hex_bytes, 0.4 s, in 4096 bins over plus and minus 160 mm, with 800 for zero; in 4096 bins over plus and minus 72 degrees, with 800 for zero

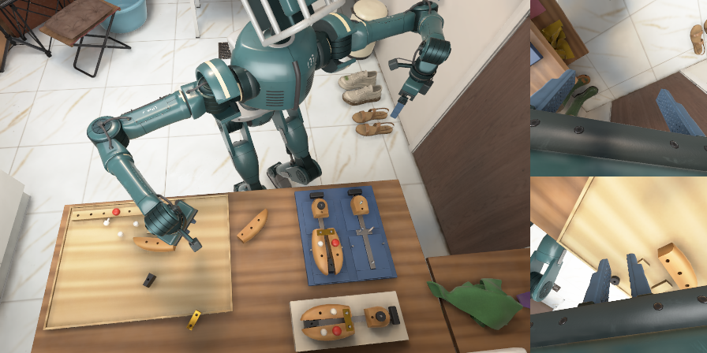R -214 876 292, 7 97 25, -50 25 -83, 23. L 469 775 687, -1 100 0, 59 0 81, 110. Base. Camera 1756, 1 89 46, 100 -2 0

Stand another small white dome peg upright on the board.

31FA9D7B085D7CBB10C99800800800800800800000800800800
